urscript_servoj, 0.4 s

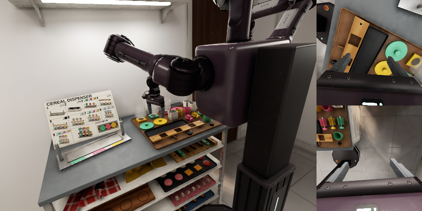R joints 7 144 -8 102 -77 52 98, 363 -471 1209, 0 0 -100, 7 -100 0, 110. L joints 115 29 -126 103 -62 16 91, 476 141 945, -1 0 -100, 94 34 0, 98. Torso joints 747. Base. Camera -351 521 1355, 84 -40 -36, -46 -88 -8
servoj([0.1219, 2.5074, -0.1397, 1.7870, -1.3423, 0.9092, 1.7022]) # right
rq_move(0) # right
servoj([2.0007, 0.5090, -2.2025, 1.8030, -1.0897, 0.2736, 1.5877]) # left
rq_move(28) # left
set_torso([0.747])
set_base([0.000, 0.000, 0.0000])

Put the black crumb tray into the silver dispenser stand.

servoj([0.1202, 2.5083, -0.1384, 1.7863, -1.3428, 0.9099, 1.7022]) # right
servoj([1.9179, 0.5070, -2.2073, 1.7578, -1.0618, 0.2118, 1.2680]) # left
set_base([0.000, 0.000, -0.0002])
